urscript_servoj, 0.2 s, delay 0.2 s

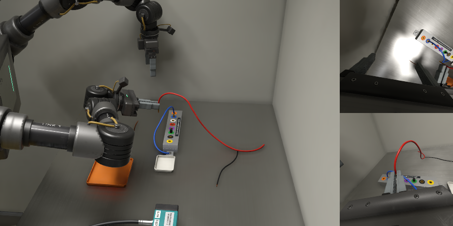R joints 78 12 -96 114 4 -98 -89, 601 15 916, 97 7 -24, 7 -100 -1, 5. L joints 132 -18 146 75 62 48 -139, 615 208 978, 0 0 -100, 0 -100 0, 110. Torso joints 578. Base. Camera 405 -1258 1598, 17 86 -48, 98 -19 0
servoj([1.3647, 0.2067, -1.6706, 1.9866, 0.0724, -1.7099, -1.5521]) # right
rq_move(244) # right
servoj([2.3025, -0.3149, 2.5462, 1.3012, 1.0803, 0.8406, -2.4213]) # left
rq_move(0) # left
set_torso([0.578])
set_base([0.000, 0.000, 0.0000])

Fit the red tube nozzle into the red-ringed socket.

servoj([1.3824, 0.1886, -1.7861, 1.8886, 0.0610, -1.5893, -1.4451]) # right
rq_move(255) # right
set_base([0.000, 0.000, -0.0003])
